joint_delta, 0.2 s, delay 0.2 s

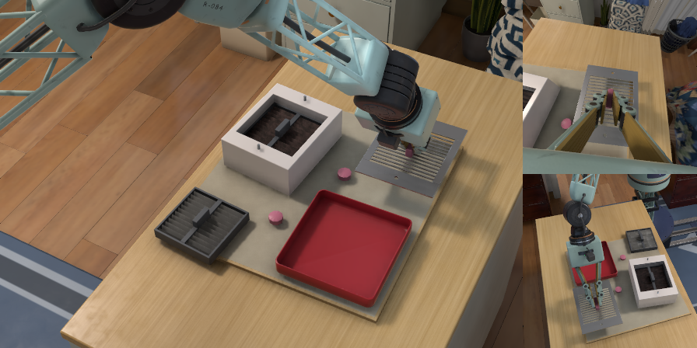R joints 37 57 80 -128 -26 97, 950 -550 902, 54 2 -84, 3 -100 -1, 13. Torso joints 159. Camera -131 -905 2001, 58 37 -73, 50 -86 -5

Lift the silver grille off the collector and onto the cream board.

R500531502563522428487
